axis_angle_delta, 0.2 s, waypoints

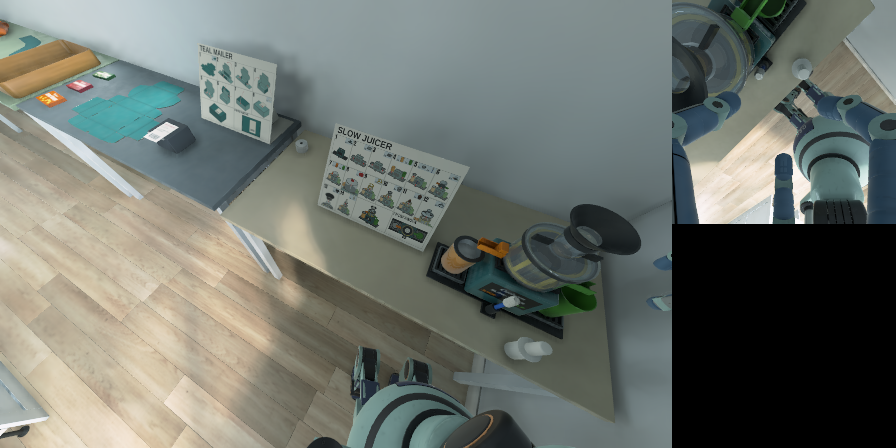R 236 -236 1141, 1 1 -100, -100 5 -1, 70, tips 0 -49 147, 35 20 147, -35 20 147. Base. Camera 42 226 1462, 52 12 -85, 23 -97 0

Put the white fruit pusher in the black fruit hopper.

position: -1.9 -0.1 -4.7; rotation: -0.12 0.29 -0.95 3.3; gripper: 5.7; thumb: 0.0 1.1 0.0; index: -0.5 -0.3 0.0; middle: 0.5 -0.3 0.0
